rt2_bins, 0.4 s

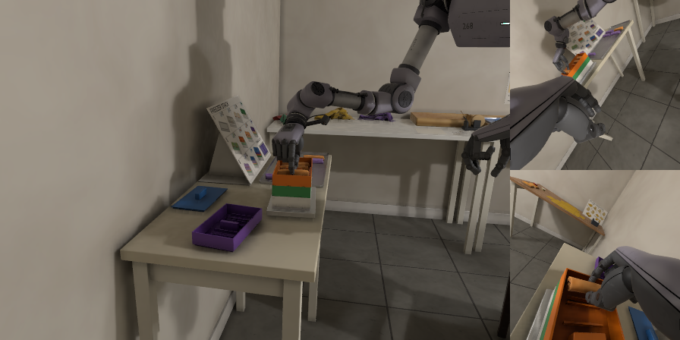R 605 -129 127, 11 22 -97, 73 64 23, 6, tips 15 32 124, 22 62 125, 5 44 64, -12 42 58, -27 39 52. L 281 219 189, 0 -1 -100, -46 89 -1, 21, tips 15 -29 124, 22 -65 126, 5 -65 125, -11 -40 66, -27 -38 59. Base. Camera 1110 851 455, -36 -89 -29, -93 37 0

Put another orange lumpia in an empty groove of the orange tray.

0 128 128 121 128 128 128 255 128 127 129 128 128 128 128 128 128 128 128 128 128 128 128 128 128 128 128 128 128 200 128 128 128 128 128 128 128 128 128 128 128 128 128 128 128 128 128 128
